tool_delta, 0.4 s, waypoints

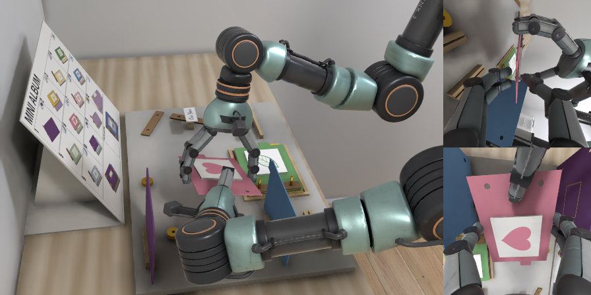R 15 620 770, -12 96 -26, -96 -18 -23, 113, tips 0 -66 146, 12 64 147, -12 64 147. L 26 612 712, 14 34 93, 15 -93 32, 17, tips 0 18 145, 12 -16 146, -12 -16 146. Base. Camera 1554, 2 59 81, 100 -3 0

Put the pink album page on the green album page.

R490496501500500500485t500526502i500481502m500480502 L500501488500500500507t500503501i500497501m500496500 B500500500
